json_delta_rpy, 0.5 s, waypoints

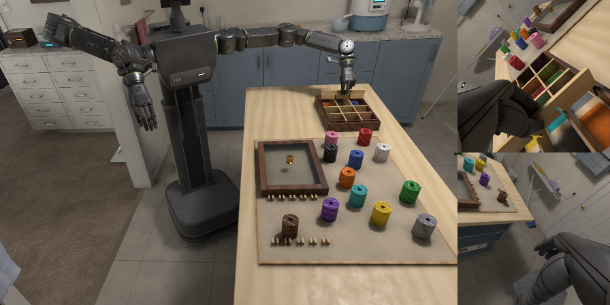R 503 -265 270, 0 0 -100, 100 0 0, 81, tips 13 -10 103, 18 89 104, 3 90 105, -11 90 102, -24 88 86. L 406 657 91, 0 1 -100, -88 48 1, 1, tips 13 -32 105, 20 -46 105, 5 -46 105, -9 -36 47, -18 -35 43. Base. Camera 1374 -367 723, -75 31 -59, 43 90 -7

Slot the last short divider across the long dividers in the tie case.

{"right": {"position": {"x": 0.0, "y": -0.2, "z": 0.0}, "rotation": {"roll": 0.0, "pitch": -0.1, "yaw": 0.0}}, "left": {"position": {"x": 1.7, "y": -1.6, "z": -3.5}, "rotation": {"roll": 1.8, "pitch": 0.7, "yaw": 0.0}, "grip": 0.00, "thumb": {"thumb_x": 1.1, "thumb_y": -11.0, "thumb_z": -3.7}, "index": {"index_x": -1.2, "index_y": 5.5, "index_z": -2.1}, "middle": {"middle_x": 0.2, "middle_y": 5.2, "middle_z": -2.4}, "ring": {"ring_x": -0.1, "ring_y": -0.6, "ring_z": 0.0}, "little": {"little_x": 0.4, "little_y": 0.0, "little_z": -0.1}}, "base": {"forward": 0.1, "left": 0.0, "turn_left": 0.0}}
